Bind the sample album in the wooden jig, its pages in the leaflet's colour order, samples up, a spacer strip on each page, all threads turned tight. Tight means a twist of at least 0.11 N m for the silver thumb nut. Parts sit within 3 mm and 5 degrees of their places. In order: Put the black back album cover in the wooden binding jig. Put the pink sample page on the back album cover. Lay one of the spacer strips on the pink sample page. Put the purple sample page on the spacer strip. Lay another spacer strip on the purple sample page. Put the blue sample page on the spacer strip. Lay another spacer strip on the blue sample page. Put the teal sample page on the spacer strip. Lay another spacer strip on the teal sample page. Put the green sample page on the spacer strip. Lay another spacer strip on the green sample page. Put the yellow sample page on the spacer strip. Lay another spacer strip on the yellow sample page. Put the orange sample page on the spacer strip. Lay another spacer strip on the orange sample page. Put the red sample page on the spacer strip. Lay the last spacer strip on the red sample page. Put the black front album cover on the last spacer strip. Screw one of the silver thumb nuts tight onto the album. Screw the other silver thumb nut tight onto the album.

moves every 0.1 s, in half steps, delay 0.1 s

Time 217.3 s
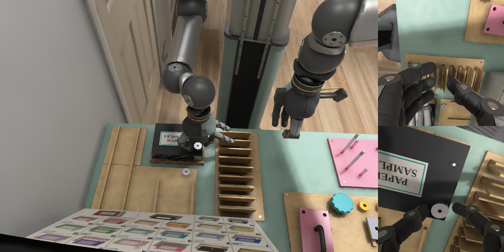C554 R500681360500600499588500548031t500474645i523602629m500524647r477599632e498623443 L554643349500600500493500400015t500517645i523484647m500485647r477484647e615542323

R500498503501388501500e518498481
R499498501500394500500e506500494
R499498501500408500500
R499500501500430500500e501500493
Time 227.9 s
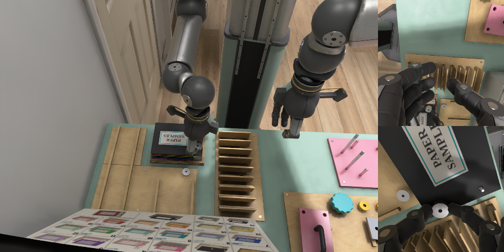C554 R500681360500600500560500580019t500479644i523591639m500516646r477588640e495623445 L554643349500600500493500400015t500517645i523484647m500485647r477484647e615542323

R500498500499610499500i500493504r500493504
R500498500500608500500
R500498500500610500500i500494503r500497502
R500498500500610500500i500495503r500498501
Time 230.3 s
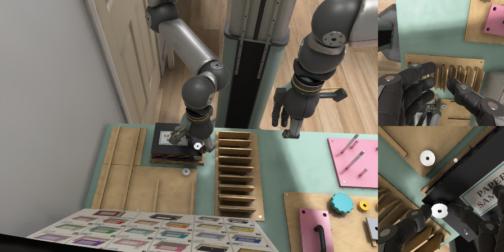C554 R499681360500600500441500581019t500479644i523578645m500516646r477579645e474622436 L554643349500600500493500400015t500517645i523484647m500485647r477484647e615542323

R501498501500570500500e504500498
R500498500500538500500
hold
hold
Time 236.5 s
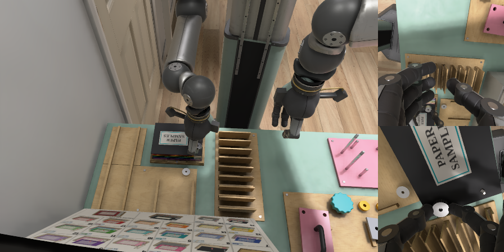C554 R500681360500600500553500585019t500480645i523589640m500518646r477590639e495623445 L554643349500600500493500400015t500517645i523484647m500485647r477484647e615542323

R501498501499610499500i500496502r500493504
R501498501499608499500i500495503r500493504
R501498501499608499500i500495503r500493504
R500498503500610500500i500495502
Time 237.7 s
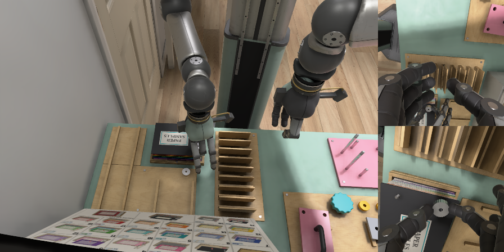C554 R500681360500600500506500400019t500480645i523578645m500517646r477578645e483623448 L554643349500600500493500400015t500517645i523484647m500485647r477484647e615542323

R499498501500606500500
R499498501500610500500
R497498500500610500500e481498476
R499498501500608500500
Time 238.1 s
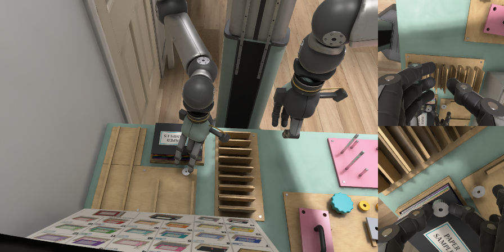C554 R500681360500600500430500428019t500480645i523577645m500517646r477578645e480623445 L554643349500600500493500400015t500517645i523484647m500485647r477484647e615542323

R499498501500608500500
R499500501500608500500
R499500501500608500500
R499498501500608500500
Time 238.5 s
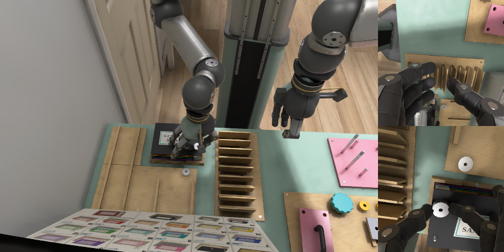C554 R500681360500600500400500503019t500480645i523577645m500517646r477578645e477623440 L554643349500600500493500400015t500517645i523484647m500485647r477484647e615542323

R499498501500610500500
R499500504500604500500
R500500503500588500500e494500489
R499498501500570500500
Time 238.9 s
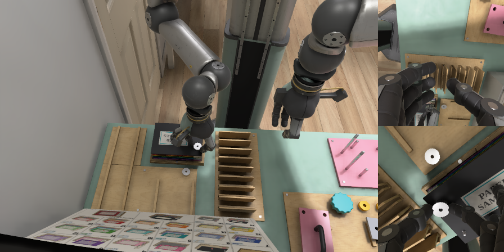C554 R500681360500600500430500572019t500480645i523577645m500518646r477578645e474622436 L554643349500600500493500400015t500517645i523484647m500485647r477484647e615542323

R499498504500540500500
hold
hold
R499498501t500508498m500490497
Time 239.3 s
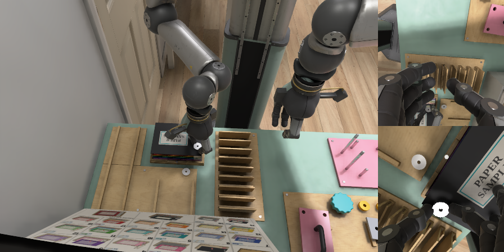C554 R500681360500600500444500583019t500480645i523577645m500518646r477578645e473622435 L554643349500600500493500400015t500517645i523484647m500485647r477484647e615542323

R499496501t500503499m500497499
Rt500499500m500501500
R499498501500492500500
R499498501500454500500t500499500m500501500
R499498501500412500500t500499500
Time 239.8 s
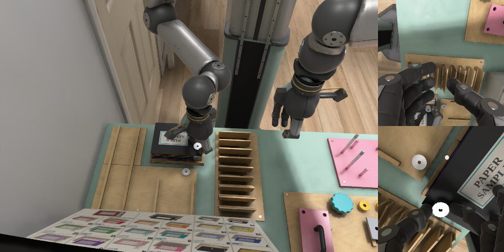C554 R499681360500600500439500579023t500479645i523577645m500519646r477578645e473622436 L554643349500600500493500400015t500517645i523484647m500485647r477484647e615542323

R500500500500394500500t500497500m500503500
R500500500500390500500t500496500
R501498501500390500500
R501498501500390500500
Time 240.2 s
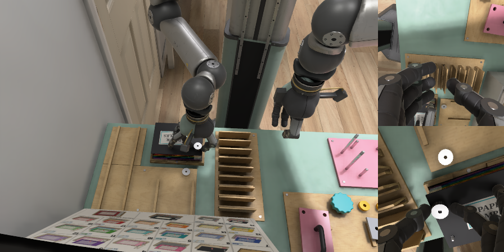C554 R499681359500600501401500510028t500476645i523577645m500521646r477578645e477623441 L554643349500600500493500400015t500517645i523484647m500485647r477484647e615542323

R500498500499392501500i500511494m500501500r500511494
R501500501497390500500i500514492m500501500r500516491
R501498501499392499500i500514492m500502500r500518489
R503498503500392500500i500513491r500515490
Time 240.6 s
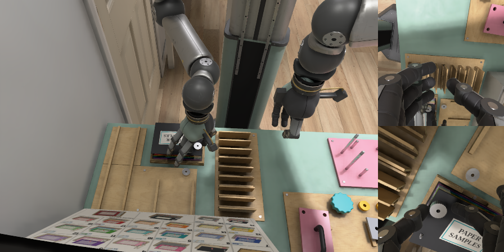C554 R500681359500600500426500433031t500474645i523587640m500523646r477589639e481623446 L554643349500600500493500400015t500517645i523484647m500485647r477484647e615542323

R500498503500392500500i500511492r500510492
R500500503500392500500i500510492r500506495
R501500501500392500500
R500498503500392500500
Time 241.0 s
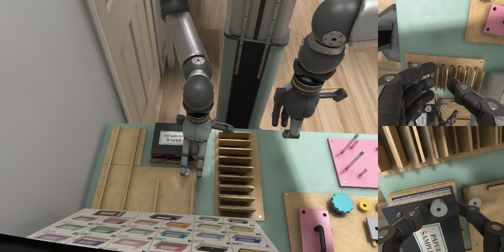C554 R500681359500600500500500400032t500474645i523600631m500524646r477599632e484623448 L554643349500600500493500400015t500517645i523484647m500485647r477484647e615542323

R500498503500390500500
R500498503499390501500
R500500503499392501500
R500500503500392500500
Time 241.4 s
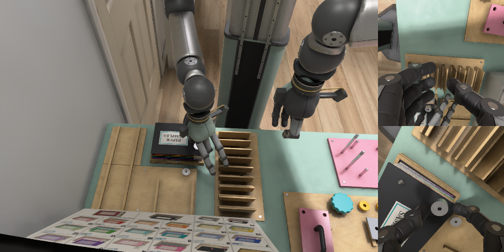C554 R500681359499600500575500434032t500474645i523602629m500524646r477599632e488623449 L554643349500600500493500400015t500517645i523484647m500485647r477484647e615542323

R500498503500392500500
R500498503500392500500
R500500503501390501500
R500500503501392501500
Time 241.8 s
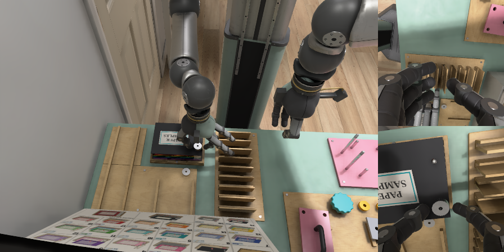C554 R500681360500600500599500510032t500474645i523602629m500524646r477599632e492623447 L554643349500600500493500400015t500517645i523484647m500485647r477484647e615542323

R497498503500390500500
R497498503500390500500
R499498501500390500500
R500498500500390500500
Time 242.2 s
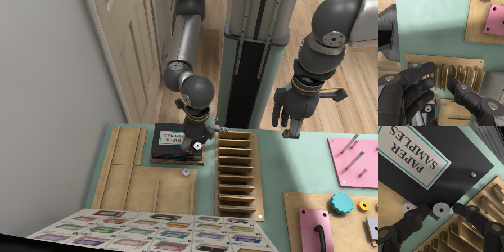C554 R500681360500600500559500581032t500474645i523602629m500524646r477599632e497623444 L554643349500600500493500400015t500517645i523484647m500485647r477484647e615542323

R499500501500390500500
R499500501500392500500e512498481
R499498501500410500500
R499498501499430501500e501500493
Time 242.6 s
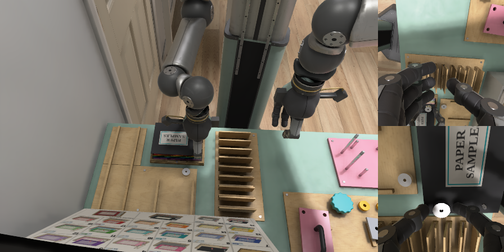C554 R499681360500600500482500598032t500474645i523602629m500524646r477599632e501622440 L554643349500600500493500400015t500517645i523484647m500485647r477484647e615542323

R501498501499460501500
hold
hold
hold
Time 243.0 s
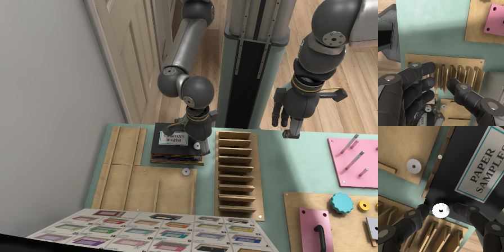C554 R499681360500600500458500591032t500474645i523602629m500524646r477599632e501622440 L554643349500600500493500400015t500517645i523484647m500485647r477484647e615542323

R500498503500506500500t500505499m500497500r500503497
R502498504500512500500t500506499m500496500
R502498504500512500500m500496500
R500498503500510500500t500505500m500496500
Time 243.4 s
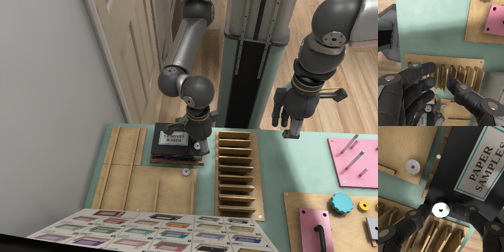C554 R500681360500600500463500593026t500478645i523602629m500522646r477599633e501622441 L554643349500600500493500400015t500517645i523484647m500485647r477484647e615542323

R499498501500510500500t500504500m500496500
R499498501500510500500t500499500m500496500
R499500501500512500500t500501500m500499500
R499500504500522500500t500507497i500498502m500490496r500503498
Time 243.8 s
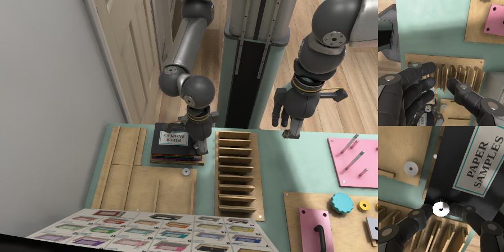C554 R500680360500600500470500595022t500479645i523602629m500519647r477598633e501622441 L554643349500600500493500400015t500517645i523484647m500485647r477484647e615542323

R500498503500560500500t500514495i500496504m500481492r500499500
R500498503500596500500t500518493i500494505m500476489r500496503
R501498501499612499500i500494505r500494505
R503500503499616499500i500494505r500494505
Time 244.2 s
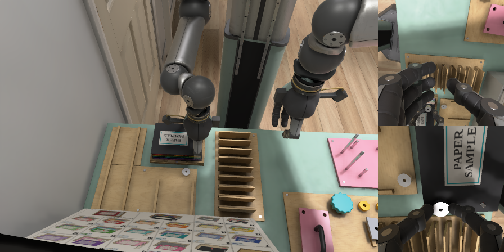C554 R500680360500600500523500597018t500481644i523598633m500517646r477597634e497623444 L554643349500600500493500400015t500517645i523484647m500485647r477484647e615542323

R503500503500614500500i500493505m500476490r500493505
R501500501500616500500
R501500501499614499500i500494504r500496503
R501500501499618499500i500494504r500495503
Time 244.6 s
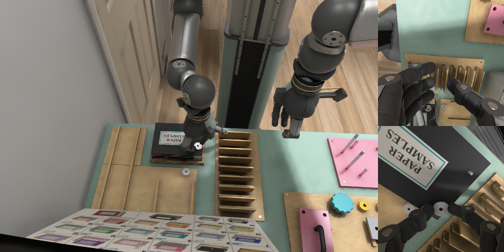C554 R500680360500600500590500544018t500481644i523590639m500517646r477590639e492623448 L554643349500600500493500400015t500517645i523484647m500485647r477484647e615542323

R500500500500616500500i500493504m500477490
R501500499500614500500i500495503r500499501
R501500499499614499500r500498501
R500500500499616499500i500497501
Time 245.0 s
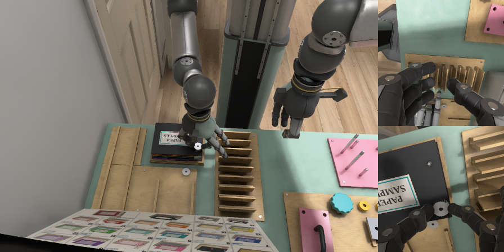C554 R500680360500600501591501458018t500481644i523584643m500517646r477587641e487623449 L554643349500600500493500400015t500517645i523484647m500485647r477484647e615542323

R500500500500614500500i500498501r500499500
R499500499500616500500i500498501r500499500
R499500499499614499500i500497501r500498501
R499500499499616499500i500498501r500496502
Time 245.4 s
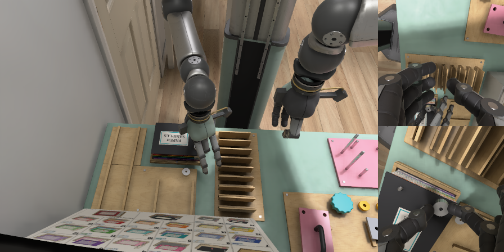C554 R500680360500600501525501403018t500481644i523582644m500517646r477584642e484623448 L554643349500600500493500400015t500517645i523484647m500485647r477484647e615542323

R497500500500614500500
R497500500500612500500i500498501r500497501
R497500500500616500500t500513495i500499500m500482492
R497500500500616500500t500509497i500501499m500488496e480498475
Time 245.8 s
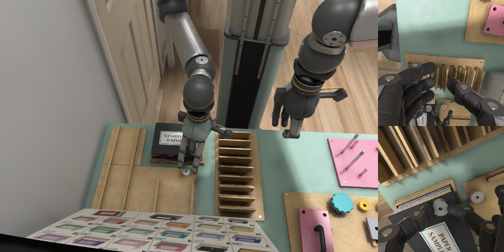C554 R500680359500600500442500418017t500481644i523579645m500516645r477580644e480623445 L554643349500600500493500400015t500517645i523484647m500485647r477484647e615542323

R497502503500616500500t500505498i500506497m500497499r500505498
R497504503500616500500t500504499i500509495m500499500r500508495
R499504504500614500500i500510494r500510494
R497504506500614500500i500508495r500508495
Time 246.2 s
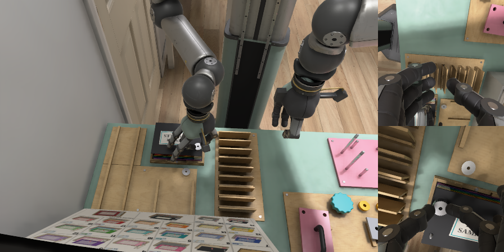C554 R500680359500600500400500494014t500483644i523585642m500514644r477585642e476623440 L554643349500600500493500400015t500517645i523484647m500485647r477484647e615542323

R497504506501606499500i500506496r500506496
R499504504501594499500i500504497r500504498
R499504504503582500500i500503498e497500486
R499504504503572500500
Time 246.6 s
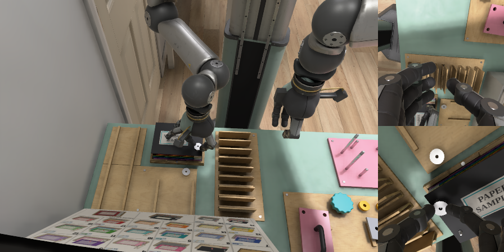C554 R500680359500600499424501565014t500483644i523592637m500514644r477593637e473622436 L554643349500600500493500400015t500517645i523484647m500485647r477484647e615542323

R500504506500568500500e507500501
R500504506500568500500r500501499e510502507
R502504504501566499500e510502504
R502504504501566499500
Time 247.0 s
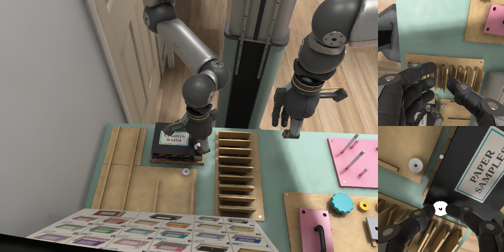C554 R500680360500600500468500595014t500483644i523594636m500514644r477593637e473622436 L554643349500600500493500400015t500517645i523484647m500485647r477484647e615542323

R502504504500566500500e507500498
R502504504500564500500
R502504504501556499500
R500504503501540499500e504502496
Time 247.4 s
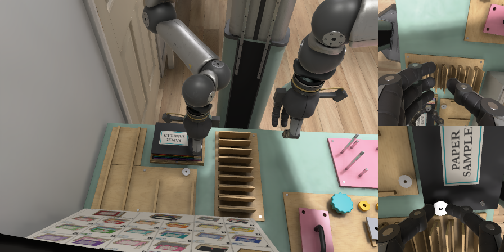C554 R500680360500600499517501598014t500483644i523594636m500514644r477594636e472622434 L554643349500600500493500400015t500517645i523484647m500485647r477484647e615542323

R501504501500522500500
hold
R503504503500500500500
R501498501
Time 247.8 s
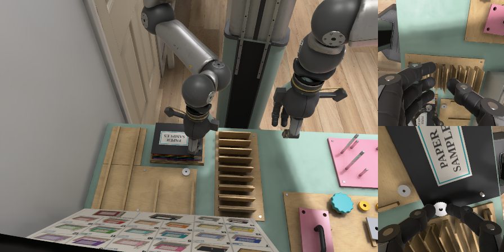C554 R499680360500600500532500595013t500483644i523594636m500514644r477594636e472622434 L553643349500600500493500400015t500517645i523484647m500485647r477484647e615542323

hold
Rm500496499r500499500
Rt500503499m500494499r500499501
Rt500504499i500498501m500493498r500498502
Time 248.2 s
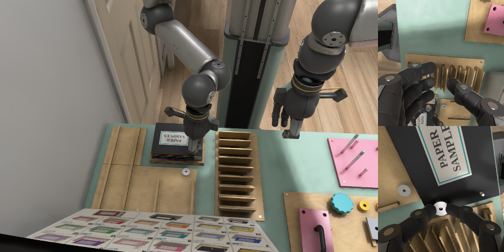C554 R499680360500600500532500595012t500484644i523594636m500514645r477594636e471622434 L554643349500600500493500400015t500517645i523484647m500485647r477484647e615542323

Rt500505499i500497502m500492498r500497502
Rt500503499i500499501m500494498r500498501
R500500500t500497500i500504497m500501500r500503497
Rt500491501i500509493m500508501r500510492
Rt500489502i500509493m500511502r500510492
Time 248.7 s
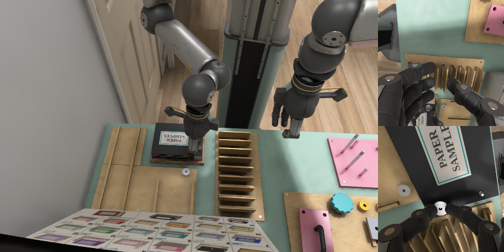C554 R499679360500600500532500595011t500485643i523594636m500514645r477593636e471622434 L554643349500600500493500400015t500517645i523484647m500485647r477484647e615542323

R500502503500472500500t500488502m500512502
R500504503500428500500t500493501i500504497r500504497
R500504503500396500500t500497500m500503500
R500502503499386501500m500499500
